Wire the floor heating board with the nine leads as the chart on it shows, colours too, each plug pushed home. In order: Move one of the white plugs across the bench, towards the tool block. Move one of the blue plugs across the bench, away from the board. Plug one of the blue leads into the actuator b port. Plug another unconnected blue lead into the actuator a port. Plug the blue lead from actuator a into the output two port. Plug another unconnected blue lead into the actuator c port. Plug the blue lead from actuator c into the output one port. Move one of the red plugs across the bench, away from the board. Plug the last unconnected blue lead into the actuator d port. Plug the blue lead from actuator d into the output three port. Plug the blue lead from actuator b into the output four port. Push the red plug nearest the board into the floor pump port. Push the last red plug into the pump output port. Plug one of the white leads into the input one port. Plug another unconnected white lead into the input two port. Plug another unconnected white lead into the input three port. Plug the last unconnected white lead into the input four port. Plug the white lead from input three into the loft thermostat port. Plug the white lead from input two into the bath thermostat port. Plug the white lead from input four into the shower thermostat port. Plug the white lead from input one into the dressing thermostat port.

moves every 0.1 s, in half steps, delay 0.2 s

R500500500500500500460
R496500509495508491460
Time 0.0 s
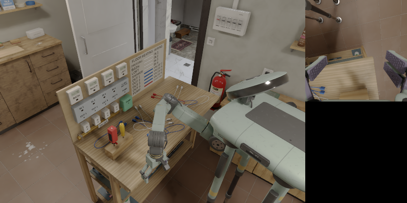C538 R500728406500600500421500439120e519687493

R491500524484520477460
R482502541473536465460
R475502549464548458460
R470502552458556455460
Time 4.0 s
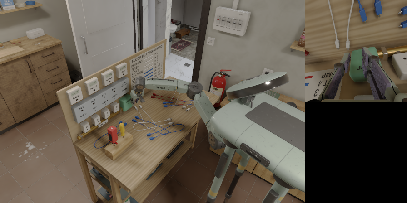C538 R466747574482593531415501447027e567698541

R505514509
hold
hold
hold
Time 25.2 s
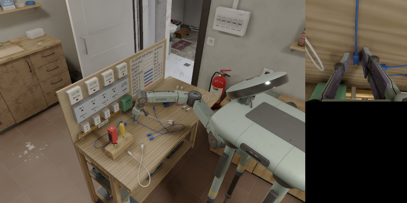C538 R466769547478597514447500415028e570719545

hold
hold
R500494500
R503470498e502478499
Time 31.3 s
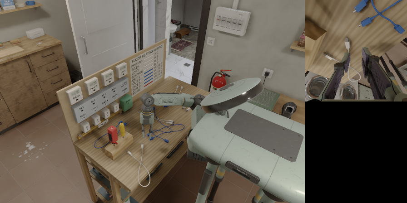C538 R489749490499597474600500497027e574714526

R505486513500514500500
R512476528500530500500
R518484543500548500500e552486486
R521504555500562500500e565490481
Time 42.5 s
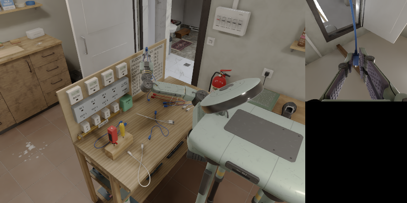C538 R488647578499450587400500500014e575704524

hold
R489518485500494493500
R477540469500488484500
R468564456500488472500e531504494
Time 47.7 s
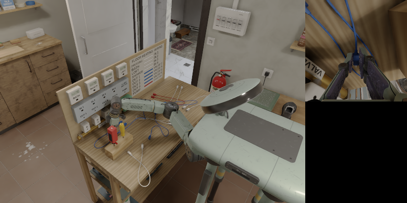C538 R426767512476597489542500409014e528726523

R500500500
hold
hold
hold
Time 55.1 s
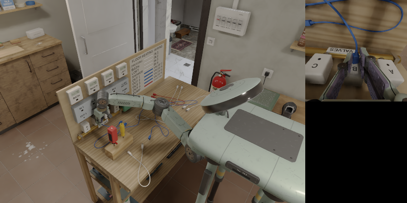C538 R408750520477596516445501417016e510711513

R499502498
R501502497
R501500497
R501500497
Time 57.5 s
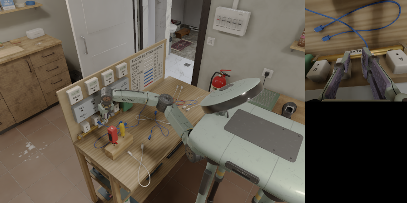C538 R420741523483596524418500442027e517705516

R564538534497590499500e520490507
R560546532497588499500e517492506
R554550529497580499500e514506508
R545552522497568499500e514510508
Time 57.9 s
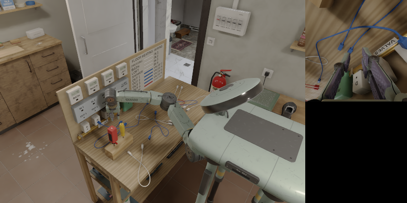C538 R435748530501596527400499506027e522704518

R535546517500548500500e515498505
R526536513500532500500e512500505
R512520505500516500500e506504503
R504508502
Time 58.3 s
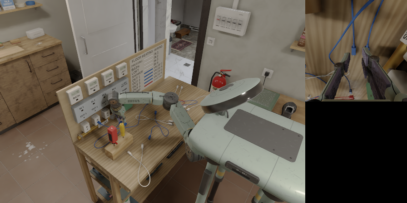C538 R444758535513596523413500549027e526705520

hold
R500500500
R500504500
R502522499500496500500
R504538500500492500500
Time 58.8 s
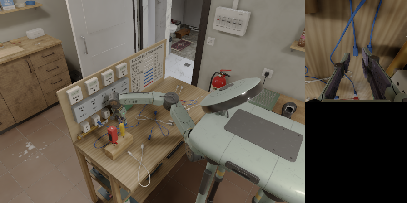C538 R445760535514597522415500553027e527706521

R503538501
R500528500
R499516498500498500500
R502510499500498500473
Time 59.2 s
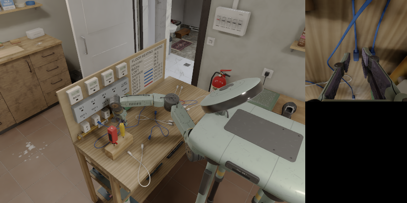C538 R446767535513597523414500550027e528709522

hold
R500502500
hold
hold
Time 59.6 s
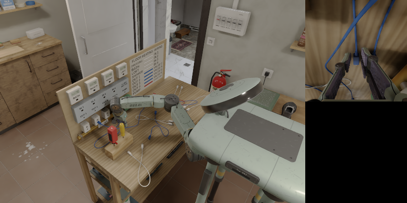C538 R446769535513596523413500550017e528710522

hold
R500496500
R497472499e500480496
R494444497e492464491
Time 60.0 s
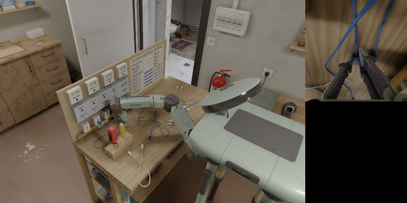C538 R446769535513596523413500550013e528710522

R479424484500490500500
R461418472500476500500
R442416460500456500500
R429426449500436500500e455466471
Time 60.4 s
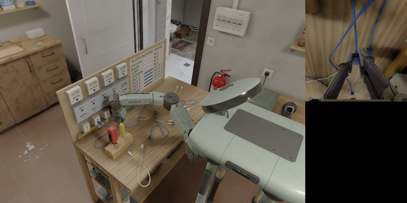C538 R444759534512597523412500547013e526705520

R419446441500422500500e454474469
R411464431500414500500e452488470
R407488424500410500500e449504472
R406508423501410502500e451518475
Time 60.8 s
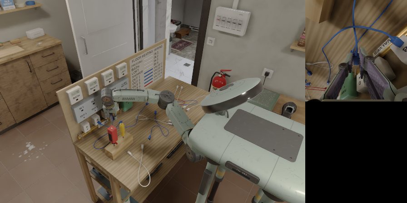C538 R429743523501597526400500504013e517698514

R413528426501420502500e451526475
R421538435499432503500e453526474
R436538454498452501500
R454530476500472500500
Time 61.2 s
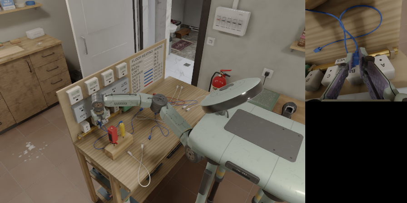C538 R409743506486597521419501442013e505701507

R476516491501486502500
R494506497
hold
hold
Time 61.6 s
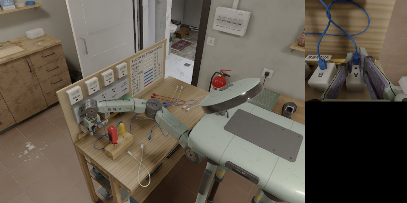C538 R398750499480597517436501423013e498705503

hold
hold
R501500502
hold
hold
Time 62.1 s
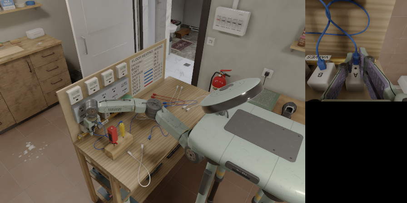C538 R398750499480597517436500423013e498705503

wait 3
R498498501
R496498505497498499500
R492498507497496499500
R491500508
R491500505
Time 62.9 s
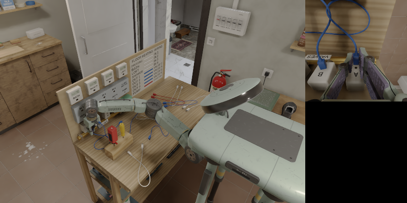C538 R398750500480597516437500423013e498705503

R491500505
R492500507
R492500507
R492500507
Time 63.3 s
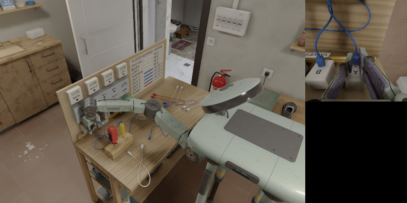C538 R396749501480597515438500422013e496706501

R492500510
R491500512
R492500514
R491500517
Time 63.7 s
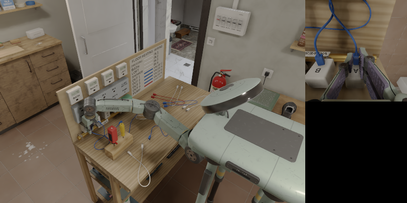C538 R395749502481597515438500422013e495706500

R489500518
R494500513504502502500
R495500507
R497502502
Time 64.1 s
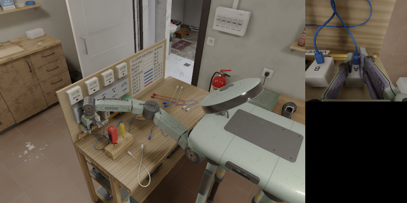C538 R394749503481597514438499421013e494706499

R500502500
R500502500
R500500500
hold
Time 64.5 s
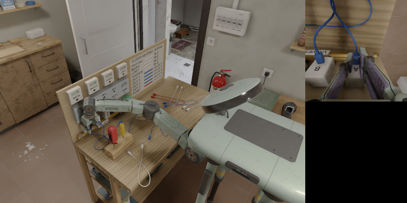C538 R394749503480597516438500422013e495706500

hold
hold
R498500501500500500514
hold
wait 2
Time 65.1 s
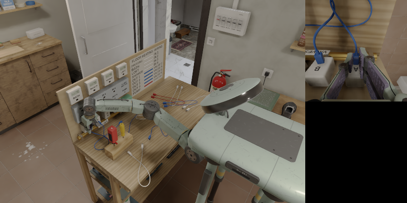C538 R394749503480597516437500422015e495706500

hold
hold
R502496499
R507476496500502500500
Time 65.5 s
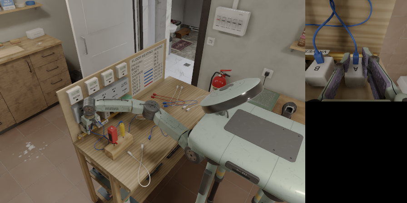C538 R394749503480597516438500422027e495706500

R517456497500506500500e511472503
R542450513500522500500e533464518
R569460534500540500500
R584480553500558500500
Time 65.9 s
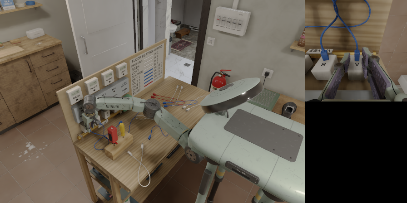C538 R397743503481597517434500425027e496703500

R589496566499574498500e557486538
R584512573499584498500e548492530
R580526578500590500500e541500527
R572540580499588498500e529514522
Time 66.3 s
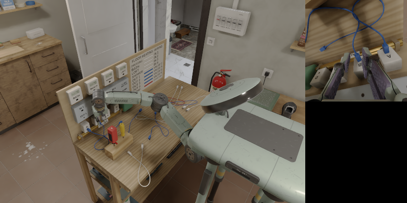C538 R415739515490597524407499463027e508698508

R563548577499582498500e520520518
R555560570502574499500e517528518
R546564559502560499500e512532516
R534558543499542498500e512526512
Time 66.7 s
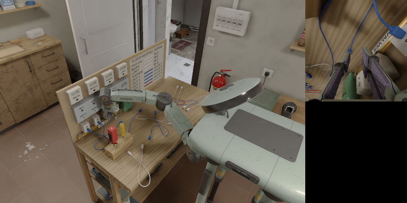C538 R430749532506597524404500527027e515700514

R521544525500524500500e508520509
R509522511502512499500
R502508503
R500500500
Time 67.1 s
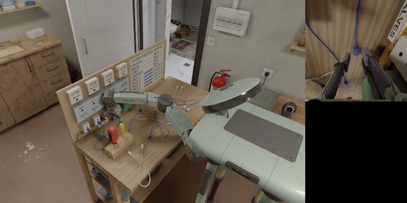C538 R436760540514597522415500553027e518706517

hold
R500504500
R500520500500496500500
R502538499500494500500
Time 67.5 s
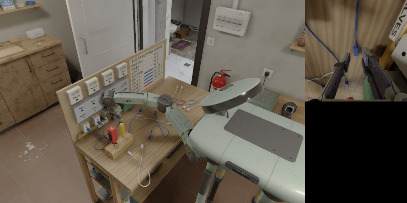C538 R437760541514597522416500554027e517707517

R503540501500494500500
R500528500
R500516500
R500510500500500500473
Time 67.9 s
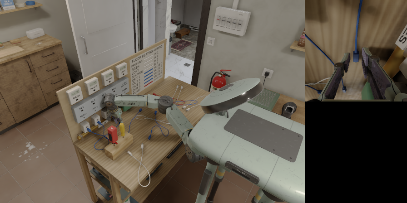C538 R437768540513596523414500550027e518711518

hold
hold
hold
hold
